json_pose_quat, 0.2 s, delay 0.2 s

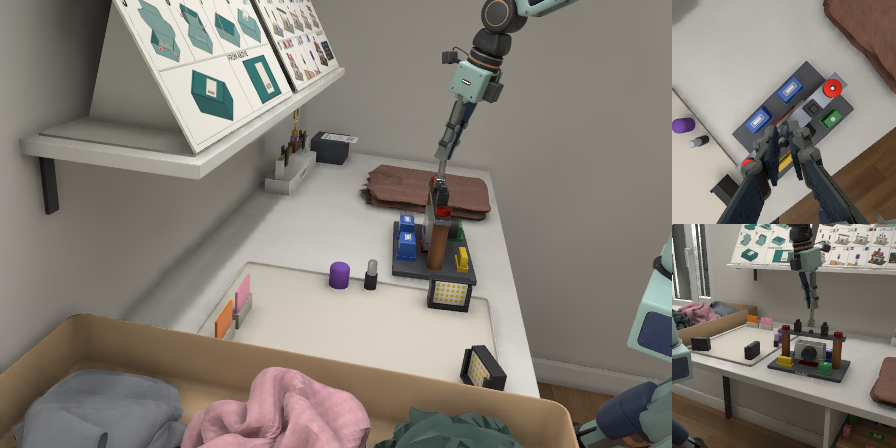R 528 -89 241, 25 0 -97, -1 -100 0, 12. Base. Camera 81 995 530, 50 -78 -38, -82 -57 9
{"arm": {"position": [0.528, -0.089, 0.241], "rotation": [0.001, 0.992, -0.004, 0.126], "gripper": 0.012}, "base": [0.000, 0.000, 0.000]}

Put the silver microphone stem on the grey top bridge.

{"arm": {"position": [0.525, -0.093, 0.237], "rotation": [0.003, 0.993, -0.006, 0.122], "gripper": 0.000}}
